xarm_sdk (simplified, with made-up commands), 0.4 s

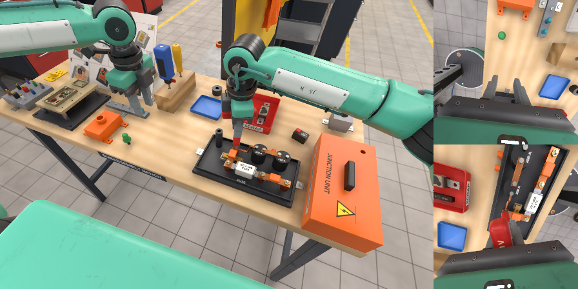R 529 103 119, 0 0 -100, -93 -37 0, 21. L 482 355 170, -1 0 -100, 100 -7 0, 34. Base. Camera 129 27 540, 60 20 -77, 32 -95 0
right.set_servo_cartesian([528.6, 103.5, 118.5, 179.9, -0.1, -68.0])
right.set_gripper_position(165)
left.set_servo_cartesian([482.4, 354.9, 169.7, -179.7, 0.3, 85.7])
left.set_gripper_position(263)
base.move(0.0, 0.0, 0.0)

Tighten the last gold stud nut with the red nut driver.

right.set_servo_cartesian([529.8, 103.6, 118.4, 179.8, 0.1, -122.3])
right.set_gripper_position(0)
left.set_servo_cartesian([482.3, 355.0, 169.8, -179.7, 0.3, 85.7])
base.move(0.0, 0.1, 0.0)
